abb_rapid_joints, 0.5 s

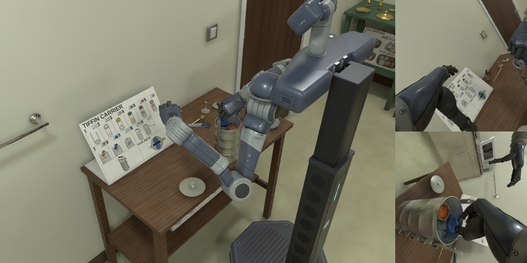R joints 20 57 -93 121 26 -71 0, 355 79 243, 54 -2 -84, 3 100 -1, 1, tips 15 35 124, 16 59 125, 6 44 74, -10 40 66, -22 39 60. L joints 95 37 -39 110 95 -95 -43, 375 364 356, 41 -29 -87, -71 50 -50, 96, tips 15 28 114, 21 -121 115, 4 -122 116, -13 -122 112, -28 -118 91. Torso joints 664. Base. Camera -492 1180 1255, 53 -58 -62, -74 -67 0
T_ROB_R: MoveAbsJ [19.6,57.2,-92.6,121.3,25.9,-71.1,0.5], vmax, fine, tool0;
T_ROB_R: g_MoveTo 1.3;
T_ROB_R: Set_thumb [15.2,35.0,124.3];
T_ROB_R: Set_index [16.0,58.9,125.2];
T_ROB_R: Set_middle [6.3,43.6,74.1];
T_ROB_R: Set_ring [-9.8,40.1,65.9];
T_ROB_R: Set_little [-21.6,39.0,59.6];
T_ROB_L: MoveAbsJ [95.5,37.0,-39.2,109.7,94.5,-94.8,-42.7], vmax, fine, tool0;
T_ROB_L: g_MoveTo 96.0;
T_ROB_L: Set_thumb [15.3,27.7,114.2];
T_ROB_L: Set_index [21.2,-121.3,114.9];
T_ROB_L: Set_middle [4.2,-121.7,116.0];
T_ROB_L: Set_ring [-12.6,-122.1,112.3];
T_ROB_L: Set_little [-28.5,-118.2,91.3];
Set_torso [664.4];
Set_base [0.0,0.0,0.0];

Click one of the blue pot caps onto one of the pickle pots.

T_ROB_R: MoveAbsJ [20.5,56.0,-94.5,120.7,24.2,-69.7,0.4], vmax, fine, tool0;
T_ROB_R: g_MoveTo 3.7;
T_ROB_R: Set_thumb [15.1,33.3,124.8];
T_ROB_R: Set_index [15.9,60.5,125.6];
T_ROB_R: Set_middle [6.3,42.9,73.6];
T_ROB_R: Set_ring [-9.8,40.1,66.2];
T_ROB_R: Set_little [-21.4,39.0,59.7];
T_ROB_L: Set_thumb [15.2,27.7,114.2];
T_ROB_L: Set_middle [4.2,-121.7,115.9];
T_ROB_L: Set_ring [-12.6,-122.3,112.2];
T_ROB_L: Set_little [-27.9,-118.5,91.2];
Set_base [0.1,0.0,0.0];
